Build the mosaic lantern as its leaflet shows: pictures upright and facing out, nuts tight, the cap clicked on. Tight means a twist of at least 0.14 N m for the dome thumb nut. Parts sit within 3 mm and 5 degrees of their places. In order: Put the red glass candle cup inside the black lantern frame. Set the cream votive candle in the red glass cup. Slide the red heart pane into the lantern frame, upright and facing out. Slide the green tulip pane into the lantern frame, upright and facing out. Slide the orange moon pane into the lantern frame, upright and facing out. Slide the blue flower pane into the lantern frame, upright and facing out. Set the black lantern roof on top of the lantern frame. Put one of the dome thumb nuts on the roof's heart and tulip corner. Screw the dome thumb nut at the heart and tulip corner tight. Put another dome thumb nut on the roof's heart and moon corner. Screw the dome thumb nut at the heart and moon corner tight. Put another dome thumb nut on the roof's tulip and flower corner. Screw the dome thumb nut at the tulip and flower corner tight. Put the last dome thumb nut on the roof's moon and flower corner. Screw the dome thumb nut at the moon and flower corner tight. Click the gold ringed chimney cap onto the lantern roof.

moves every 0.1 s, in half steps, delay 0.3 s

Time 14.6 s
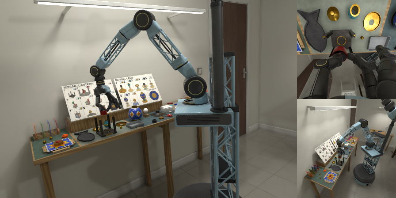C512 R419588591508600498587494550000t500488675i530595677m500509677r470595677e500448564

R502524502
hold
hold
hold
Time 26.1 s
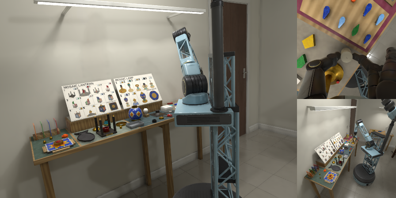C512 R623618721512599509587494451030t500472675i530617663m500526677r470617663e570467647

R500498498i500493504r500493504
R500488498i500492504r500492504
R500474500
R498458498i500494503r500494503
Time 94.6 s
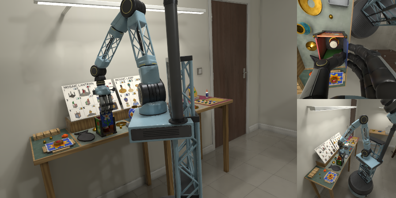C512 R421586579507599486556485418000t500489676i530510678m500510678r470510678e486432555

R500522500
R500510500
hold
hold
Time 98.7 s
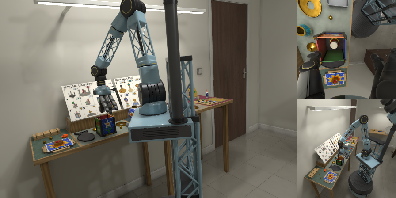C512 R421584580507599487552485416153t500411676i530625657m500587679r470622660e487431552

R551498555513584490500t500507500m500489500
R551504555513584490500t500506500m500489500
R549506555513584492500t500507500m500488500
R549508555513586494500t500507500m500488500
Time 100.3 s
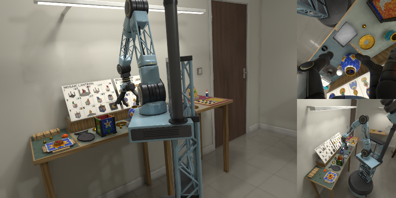C512 R463586625509600502406508534065t500449676i530625657m500537678r470622659e491431554

R547512555515584506500t500509498i500497503m500484496r500499501
R549512555515584506500t500502500i500500499m500501500r500502498e497510529
R550512557515584508500t500503500i500500499m500499500
R550512557516584510500t500501501i500502498m500509502
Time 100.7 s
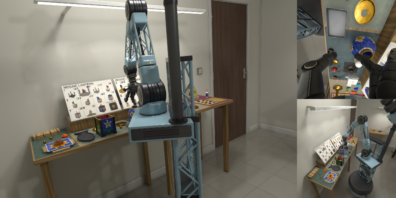C512 R473589637509599507446499584052t500459676i530625657m500534678r470622659e490433559

R549512555516584510500r500504496
R549512553516584510500t500501500
R549512555516584512500
R549514555516584512500
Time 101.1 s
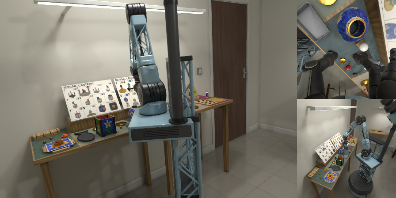C512 R484592649509599511507488599045t500462676i530624657m500530677r470622660e489435566

R549516555516584514500
R548518557516584514500
R549522555516582514500
R549526555517582516500e491528548
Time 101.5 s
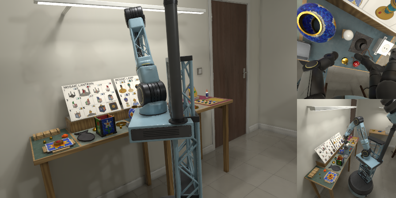C512 R495595661510598515566482573048t500463676i530625657m500534678r470622660e485439574

R549534551517578516500e496532553
R544544548514570514500
R530550534512552510500
R515546516507526505500
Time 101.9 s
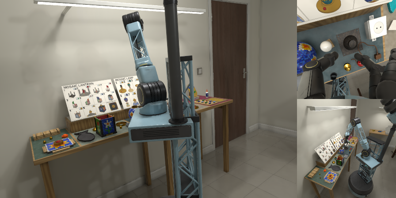C512 R506600673511597520598486517048t500463676i530625657m500534678r470622660e482445584

R505532503
hold
hold
hold
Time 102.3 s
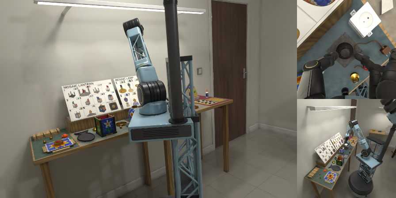C512 R513610681512597522597494477048t500463676i530625657m500534678r470622660e481452595

hold
hold
R500510500
R500522498
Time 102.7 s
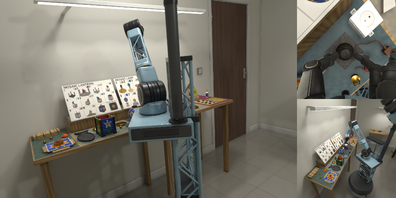C512 R513611681512597523597494477048t500463676i530625657m500534678r470622660e481453596

R500528500
R500528500
R498526498
R498522498
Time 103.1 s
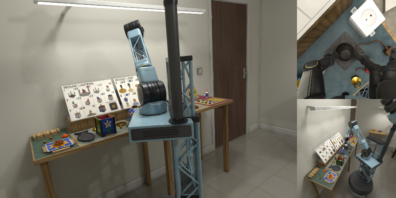C512 R513614681512597523597494478048t500463676i530625657m500534678r470622660e482454598

R500512500
R502504500
hold
Rt500501500m500499500r500503497
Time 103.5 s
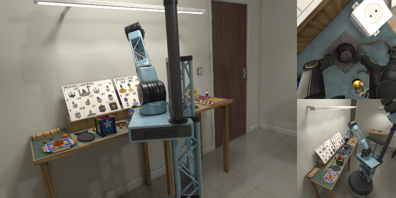C512 R512620680512597523597494478048t500463676i530625657m500534678r470622660e482457601

Rt500505500m500495500
Rt500508500m500492500
Rt500511500m500489500
Rt500503499i500499501m500496499r500503497
Rt500509497i500495505m500486495r500501499
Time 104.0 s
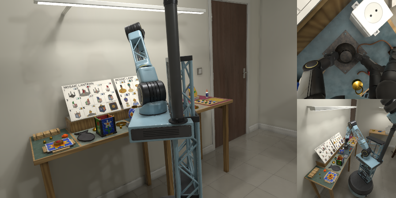C512 R513620680512597523597494478046t500464676i530625657m500533678r470621660e483457602

Rt500517494i500493506m500475490r500497502
Rt500523492i500493506m500467486r500494505
Ri500492506r500493505
Rt500523492i500492506m500468486r500495504
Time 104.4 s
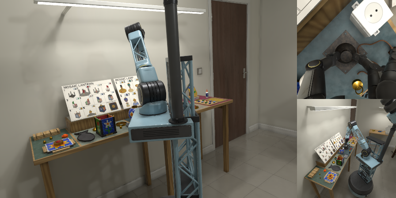C512 R513620680512597523597494478032t500470675i530624658m500525677r470620661e482457602

Ri500492506r500496503
Ri500492505r500494504
Ri500492505r500497502
Ri500493504m500467486
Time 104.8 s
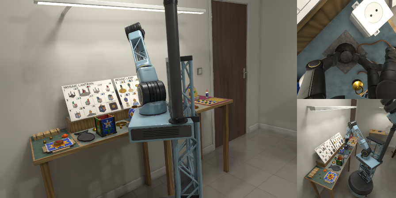C512 R513620680511597523597494478029t500472675i530615665m500524677r470612667e483458602

Ri500492504r500499501
hold
R500496500i500494503
Ri500494503r500500499
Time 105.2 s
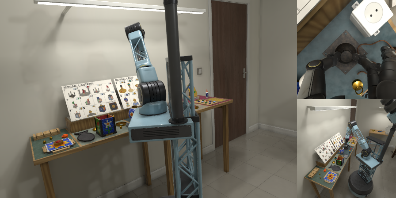C512 R513620680512597523597494478029t500472675i530606671m500524677r470608670e483458602

hold
R500498498r500500499
Rr500494503
R496494503r500492505
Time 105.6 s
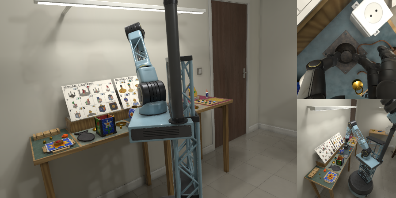C512 R513620681512597523597494478029t500472675i530598675m500524677r470606671e482457602

R493488507r500492505
R489482510
R487480510
R489482508r500500499
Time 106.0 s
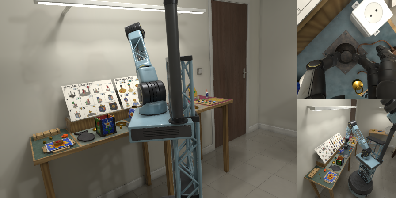C512 R512619681512597523597494478029t500472675i530595676m500524677r470602673e482457601

hold
hold
Rr500497501
R500498500
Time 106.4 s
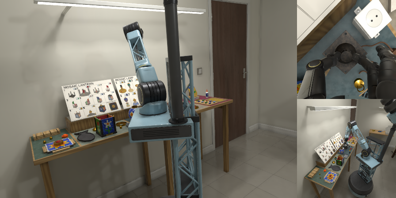C512 R510616683512597523597494478029t500472675i530595676m500524677r470598676e480457600

hold
R500496500
R500486498
R500474498
